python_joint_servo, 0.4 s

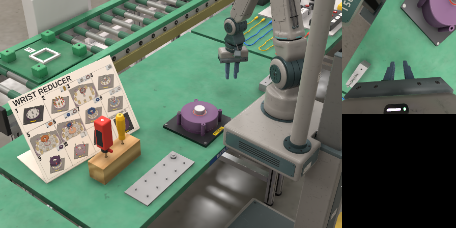R joints 27 16 10 142 -7 22 30, 351 -91 111, 0 0 -100, 66 75 0, 23. Torso joints 601. Base. Camera -561 1339 1152, 53 -61 -59, -76 -65 0
arm.servo_j([0.468, 0.281, 0.176, 2.485, -0.122, 0.382, 0.532])
arm.gripper.move(0.023)
torso.move(0.601)
base.move(0.000, 0.000, 0.000)

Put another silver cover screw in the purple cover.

arm.servo_j([0.807, 0.332, 0.180, 2.436, -0.148, 0.383, 0.220])
